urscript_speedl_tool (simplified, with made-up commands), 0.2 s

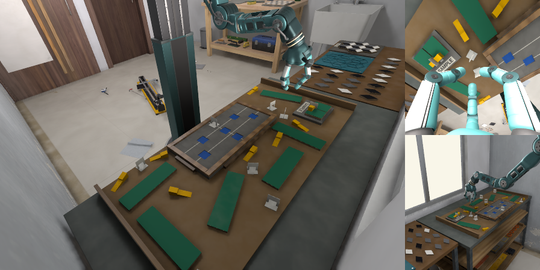R 330 397 766, 0 100 0, -91 0 42, 33, tips 0 -25 153, 21 12 152, -21 12 153. Base. Camera 563, -4 64 77, 100 7 0

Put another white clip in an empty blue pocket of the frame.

speedl(in_tool([0.000, -0.002, 0.080, 0.00, 0.00, 0.00]), a=5)
rq_move(199)
set_thumb([0.000, 0.000, 0.000])
set_index([0.000, 0.000, 0.000])
set_middle([0.000, 0.000, 0.000])
set_base([0.000, 0.000, 0.00])
